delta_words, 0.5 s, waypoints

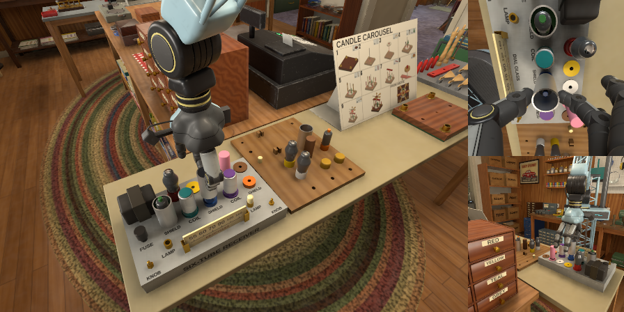R -77 409 390, 0 100 0, -42 0 91, 34, tips 0 -31 175, 30 94 176, 0 27 178, -30 95 176. Camera 560, -2 68 73, 100 3 0

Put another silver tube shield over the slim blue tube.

R down 29 tipaway 1 close 15t500518494i500500500m500472489r500500500
